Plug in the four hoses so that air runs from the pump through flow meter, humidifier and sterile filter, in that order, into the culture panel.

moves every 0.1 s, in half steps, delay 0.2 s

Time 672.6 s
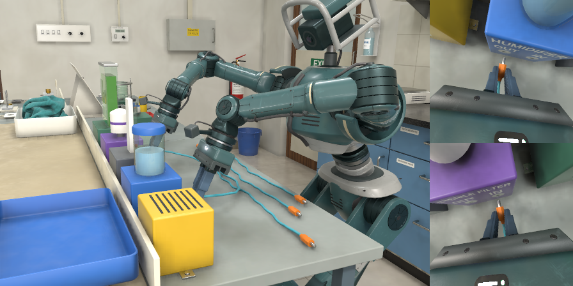C514 R448587563461591483461500592014e490520642 L489586466462591483460500592014e574520440

R477500493 L480500491
R473498491 L474500489
R466498488 L467500486
R464498487 L464500487
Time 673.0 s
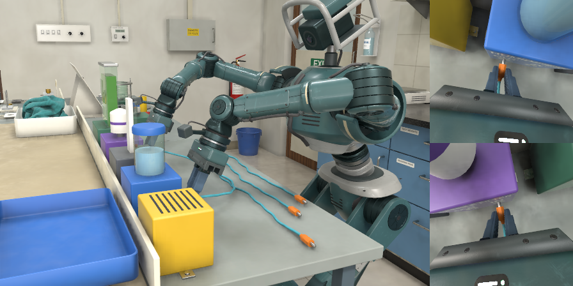C514 R444587562462591484461500592014e489521639 L486586465463591484461500592014e571521441

R461500486 L461502486
R459500485 L458502482
R459500485 L459502483498502510500
R464498487 L464502487
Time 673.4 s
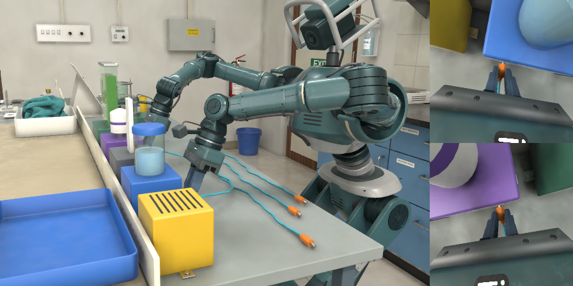C514 R443587561465592485461500592015e488521637 L485586464465592484460501592014e570521442

R476498490 L475502492
R487498495e505492509 L486502496
R491498496 L491502496
R493498497 L493500497
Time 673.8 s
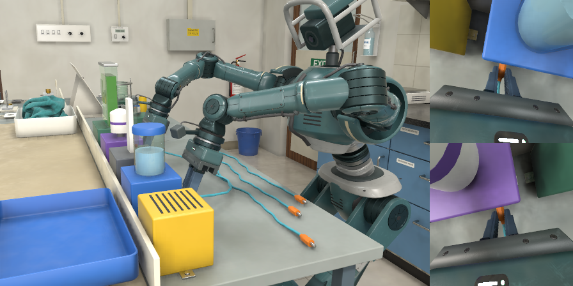C514 R443587561464592485461500592014e488520638 L484586464464592484460501592014e570521441

R493498497 L492500499
hold
hold
R496498498 L496500500
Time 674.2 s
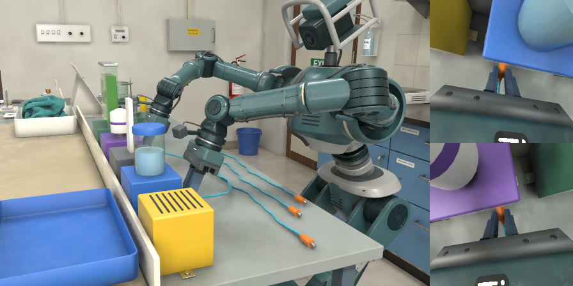C514 R443587561462591484461500592014e489520639 L484586464462591484461500592014e571521441

R500498500 L500500500
R502498501 L502500501
hold
hold
hold
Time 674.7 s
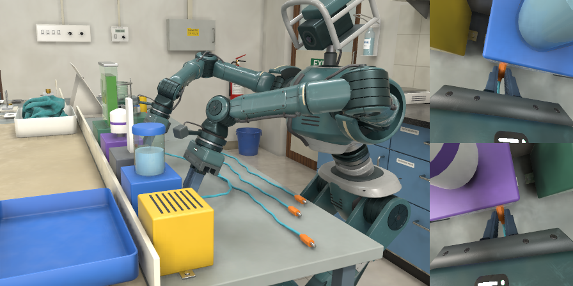C514 R443587561462591483461500592014e489520639 L484586464461591483461500592014e571521441

R502498501500500500521 L501500503500500500521
hold
hold
hold
hold
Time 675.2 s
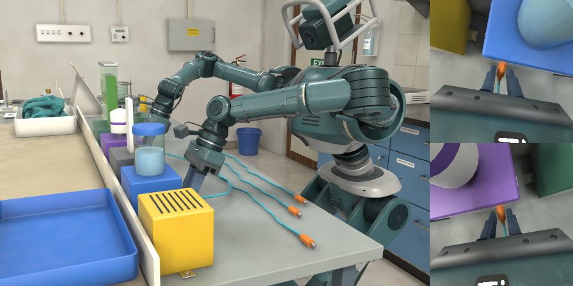C514 R443587561461591483461500592031e489520639 L484586464461591483461500592032e571521441

hold
R517480507500504500500 L519478501500498500500
R536460513500508500500 L537458505500492500500
R544454514499520502500 L547454502500480500500e530474495
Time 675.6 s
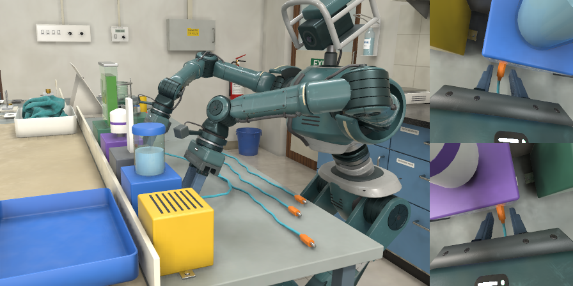C514 R444586562461591484462500593035e490519640 L486585464462591483460500592035e573521440

R543464512500532500500 L547466496500468500500e527474498
R541472511500538500500 L550474491500462500500
R545476512500538500500 L552474489500462500500
R547480513500538500500 L556478487500462500500
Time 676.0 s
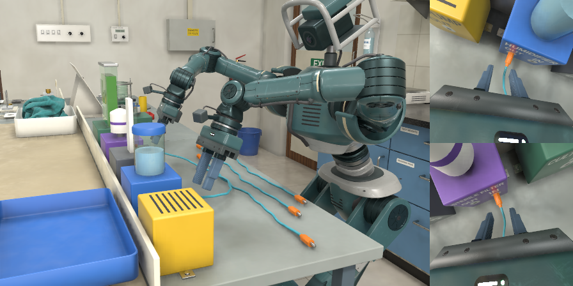C514 R453577565458591492482500598035e492514642 L496576464465591475442500581035e579516439

R547484511500538500500e505472483 L557482483500462500500
R547486511500538500500 L559486479500464500500
R549490512500538500500 L560490475501464498500
R547494511500538500500 L560494475501462498500
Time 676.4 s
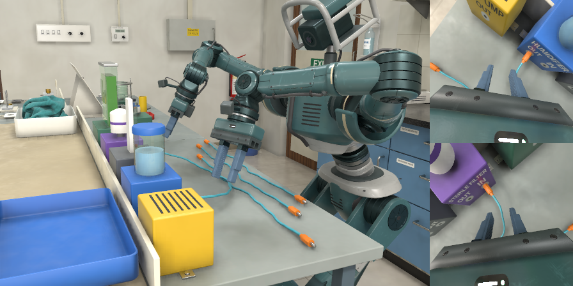C514 R462573567458590503507500600035e493510640 L507572461472590468424500565035e584514439

R545498511500538500500 L558498475500462500500
R545500511500538500500 L557500472500462500500
R544504510500538500500 L558504470500462500500e535506493
R541508511500538500500 L556506471500464500500
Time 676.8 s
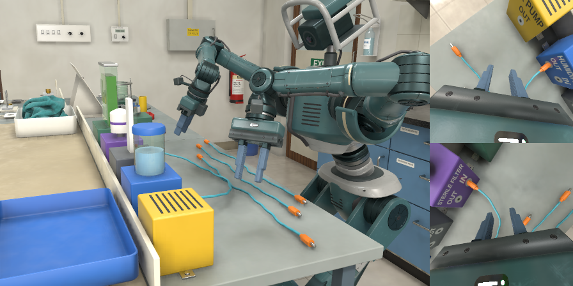C514 R474572571461590516539500592035e494506635 L522571455484591461407500537035e594515436

R539510510500538500500e500488478 L553510472501464498500
R537512509500538500500e499488478 L550512473501462498500
R533516510499538497500e497494481 L547516472498462499500
R528520510499538497500 L541518474498464499500
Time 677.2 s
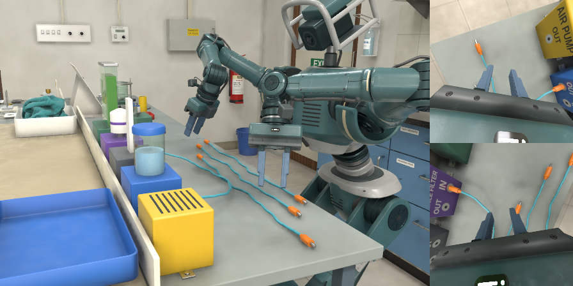C514 R483574573467590527564500577035e494504630 L534573449496591458400500509035e601518434

R525522508500538500500 L537520474500464500500
R519524506500538500500 L532522476500462500500
R515524506500538500500 L526524480500464500500
R510524508500532500500 L518524484500468500500
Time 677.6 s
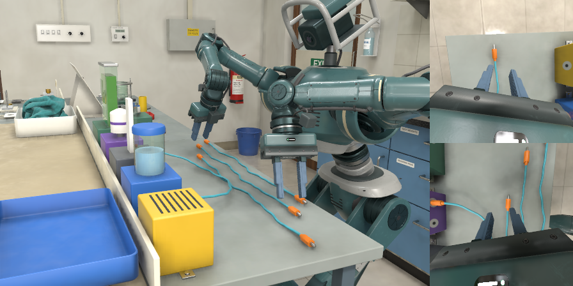C514 R488579575477591535583500555035e492504627 L543578444508591459402500481035e605522433

R504522506500526500500 L512524488500474500500
R500520504 L506520492500486500500
R499516502500504500500 L500516494
R499510502
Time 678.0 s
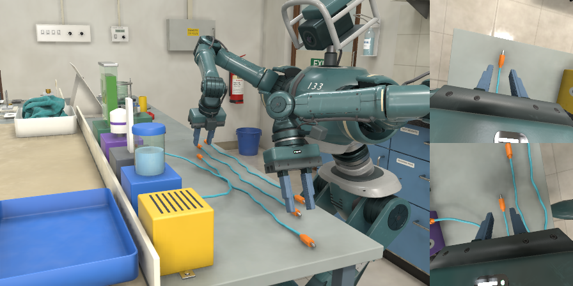C514 R489584577484591539592500538035e491507625 L545583441516591461407500463035e605524433

L501504498
hold
hold
hold
hold
